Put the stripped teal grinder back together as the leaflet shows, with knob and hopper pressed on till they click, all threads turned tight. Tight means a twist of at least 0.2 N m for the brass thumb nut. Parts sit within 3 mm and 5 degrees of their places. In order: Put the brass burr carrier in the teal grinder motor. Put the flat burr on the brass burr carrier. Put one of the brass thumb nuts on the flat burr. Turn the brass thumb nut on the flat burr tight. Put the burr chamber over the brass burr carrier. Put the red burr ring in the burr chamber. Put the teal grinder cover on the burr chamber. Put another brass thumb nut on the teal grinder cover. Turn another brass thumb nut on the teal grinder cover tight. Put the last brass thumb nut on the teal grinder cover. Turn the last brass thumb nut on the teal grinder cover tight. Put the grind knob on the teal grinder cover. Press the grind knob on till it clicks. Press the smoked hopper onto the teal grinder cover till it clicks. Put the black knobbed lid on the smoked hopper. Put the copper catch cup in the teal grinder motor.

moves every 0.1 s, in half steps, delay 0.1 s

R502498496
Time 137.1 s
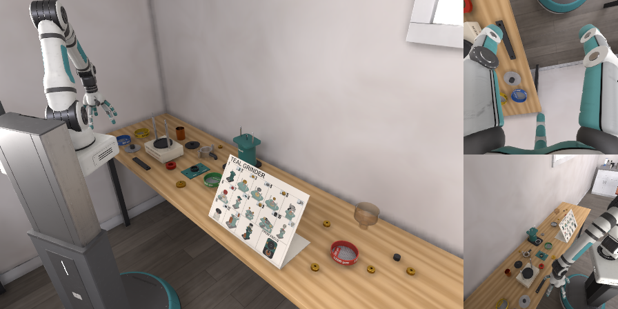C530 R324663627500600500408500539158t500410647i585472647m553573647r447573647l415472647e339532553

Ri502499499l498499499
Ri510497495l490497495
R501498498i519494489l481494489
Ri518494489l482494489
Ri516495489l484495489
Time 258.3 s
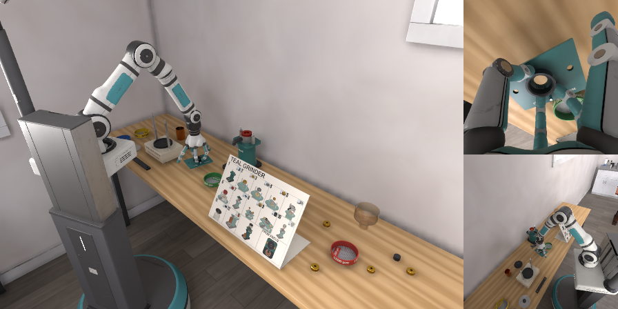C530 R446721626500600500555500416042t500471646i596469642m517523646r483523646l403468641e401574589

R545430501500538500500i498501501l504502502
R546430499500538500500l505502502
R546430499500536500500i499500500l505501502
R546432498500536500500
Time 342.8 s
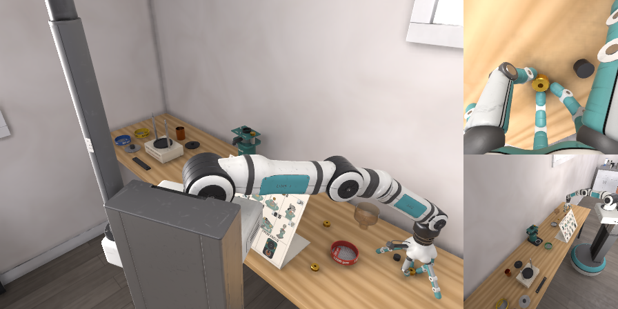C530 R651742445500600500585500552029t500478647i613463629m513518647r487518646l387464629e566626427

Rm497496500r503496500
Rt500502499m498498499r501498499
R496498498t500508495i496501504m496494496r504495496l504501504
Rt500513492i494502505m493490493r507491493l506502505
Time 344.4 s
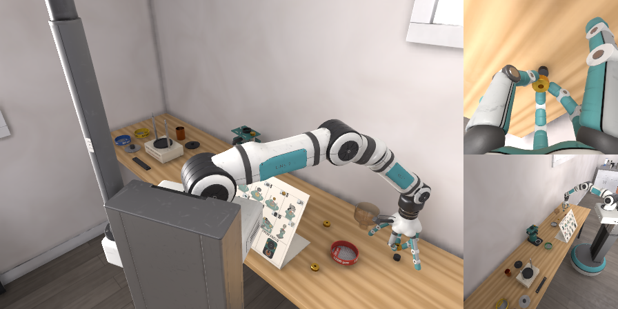C530 R641725462500600500585500552021t500482646i593470643m511515646r489515646l404469643e563601437

R452444580500498500500
R449444581
R449444581499496502500
R449446581
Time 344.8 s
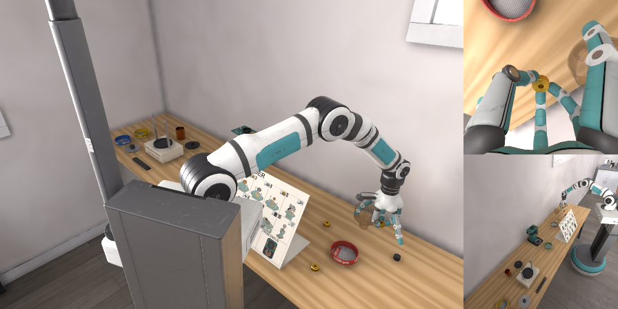C530 R631713480501600500585500553021t500482646i589471645m511515646r489515646l401468640e557588445

R449450583
R446454584502498501500
R444458583
R443458580500498500500
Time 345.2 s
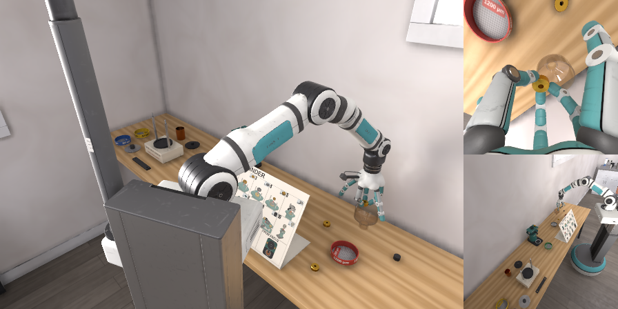C530 R620703498500600500584500554021t500482646i589471645m511515646r489515646l401468640e550581453

R443458580500496500500
R446454584
R448456584
R450454585500498500500
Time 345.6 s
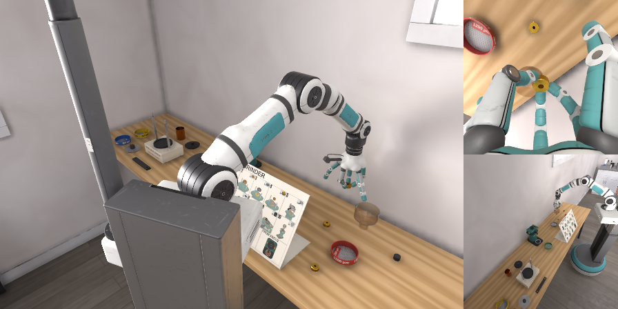C530 R607693519500600500583500556021t500482646i589471645m511515646r489515646l401468640e540576463

R450452583500496500500m494489494
R451452582
R455456572
R461462562
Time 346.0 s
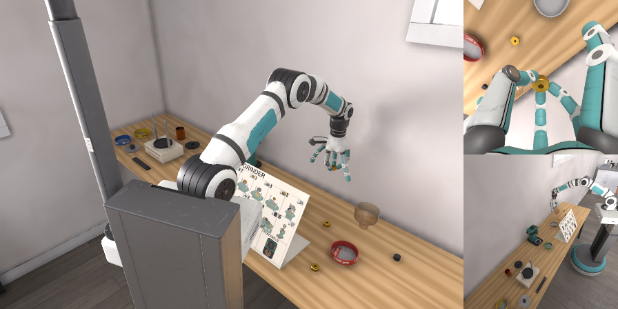C530 R596683537500600499582500557021t500482646i589471645m511515646r489515645l401468640e533577470

R470470546
R478476532
R489486517
hold
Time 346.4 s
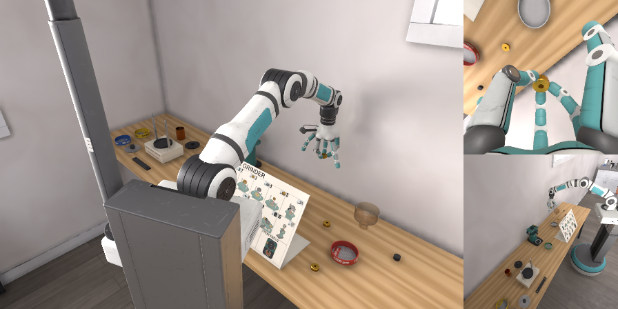C530 R591678546500600499582500557021t500482646i589471645m511515646r489515645l401468640e531577472

R499500497502500501500
hold
hold
hold
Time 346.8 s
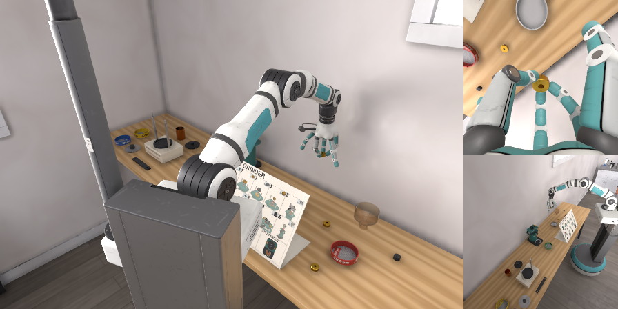C530 R590678547500600500582500557021t500482646i589471645m511515646r489515645l401468640e531578473

hold
hold
R502498496
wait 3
B501502500
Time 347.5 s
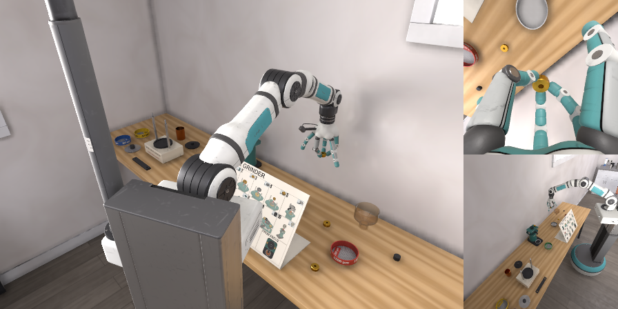C530 R590678547500600500582500557021t500482646i589471645m511515646r489515645l401468640e531578472

B504508500
B508517500
B512527500
B516536500
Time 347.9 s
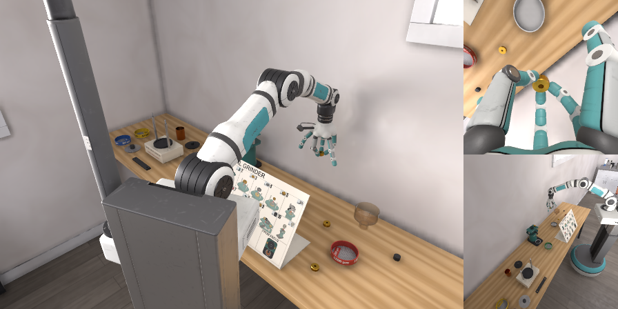C530 R588678550500600500582500557021t500482646i589471645m511515646r489515645l401468640e529578475

B519543500
B522549500
B525554499
B527558499
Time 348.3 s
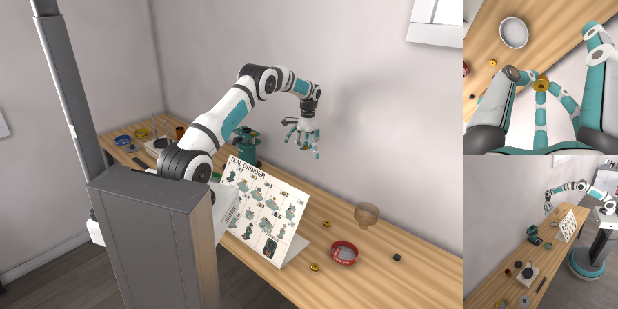C530 R572678566500600500582500557021t500482646i589471645m511515646r489515645l401468640e515578490

B528560500
B528562500
B528562500
B528561500
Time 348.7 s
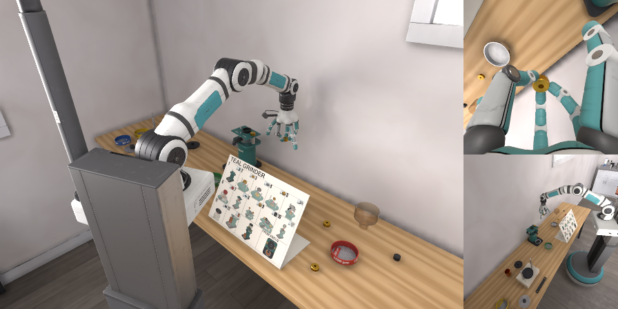C530 R550678590500600500582500557021t500482646i589471645m511515646r489515645l401468640e491578516

B527558500
B525555500
B522549500
B519543500
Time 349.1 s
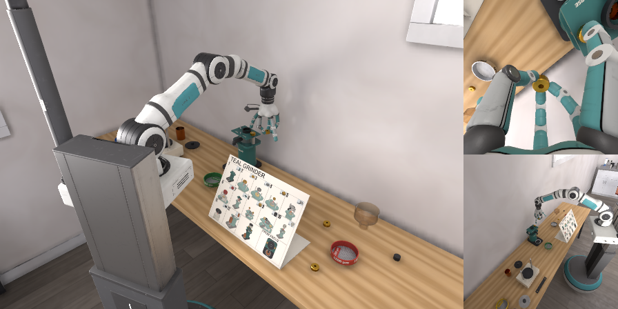C530 R532678610500600500582500557021t500482646i589471645m511515646r489515645l401468640e473578535

B516535500
Rm493489493r506491495 B513527500
B509518500
B504509499
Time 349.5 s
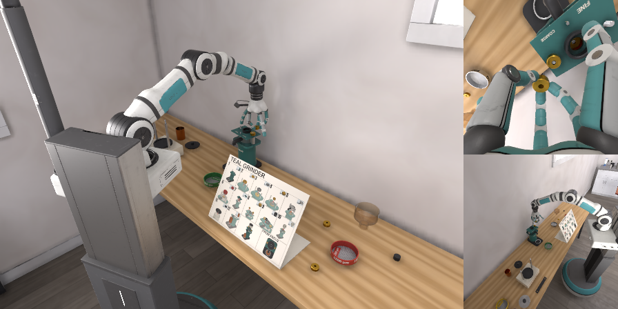C530 R524678620500600500582500557021t500482646i589471645m511515646r489515646l401468640e465577544

hold
hold
hold
hold
